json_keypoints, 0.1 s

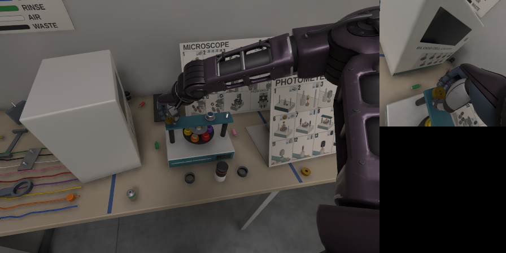R 522 -38 169, 0 0 -100, 81 59 0, 23, tips 12 20 104, 20 56 106, 5 56 106, -8 34 55, -18 32 50. Base. Head -12 48. Camera 128 -18 564, 65 -14 -74, -21 -98 0
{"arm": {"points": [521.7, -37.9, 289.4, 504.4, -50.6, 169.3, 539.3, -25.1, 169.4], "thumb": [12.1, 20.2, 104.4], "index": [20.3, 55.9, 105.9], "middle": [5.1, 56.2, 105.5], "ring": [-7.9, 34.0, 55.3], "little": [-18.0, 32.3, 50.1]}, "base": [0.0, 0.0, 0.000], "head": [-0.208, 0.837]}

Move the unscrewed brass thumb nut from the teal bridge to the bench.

{"arm": {"points": [521.7, -38.0, 289.1, 510.3, -46.4, 169.1, 533.4, -29.5, 169.1], "thumb": [13.2, 21.2, 104.4], "index": [20.3, 53.9, 105.9], "middle": [5.1, 55.2, 105.5], "ring": [-7.9, 34.0, 55.4], "little": [-17.8, 32.3, 49.4]}, "base": [0.1, 0.0, 0.000]}
